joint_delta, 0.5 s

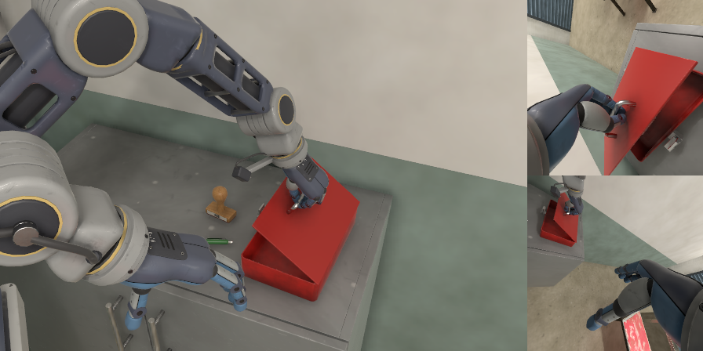R joints 9 -22 16 144 3 21 5, 496 -80 345, 0 0 -100, 100 0 0, 81, tips 13 -10 103, 18 89 104, 3 90 105, -11 90 102. L joints 4 46 -8 92 41 23 -102, 788 220 132, 7 43 -90, -62 73 30, 0, tips 12 -35 103, 17 -44 105, 3 -44 105, -11 -44 103. Torso joints 587. Camera 437 -411 774, 31 71 -63, 92 -40 0

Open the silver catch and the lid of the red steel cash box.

R499500499500500500499500 L285560285382359609704503t500504501i500497500m500497501r501496499
